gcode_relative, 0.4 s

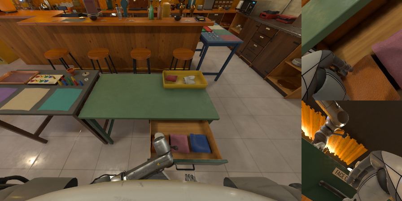R 159 -236 697, 95 0 -33, 33 0 95, 30, tips 15 28 134, 25 74 135, 6 74 135, -11 75 131. L 358 -73 739, -18 0 -98, -98 0 18, 101, tips 9 8 134, 25 -109 136, 7 -110 136, -11 -110 132. Base. Head 0 50. Camera 128 -2 1515, 64 0 -77, 0 -100 0

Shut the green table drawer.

T1 G91 G1 X0.0 Y0.0 Z0.0 A0.0 B0.0 C0.0 S29.7
T2 G91 G1 X1.7 Y7.4 Z60.7 A-0.2 B-4.8 C-1.3 S96.7
T2 M100 (thumb) 0.3 -6.2 0.6
T2 M100 (index) -1.1 1.0 0.2
T2 M100 (middle) 0.0 1.3 0.0
T2 M100 (ring) -0.1 2.4 0.0
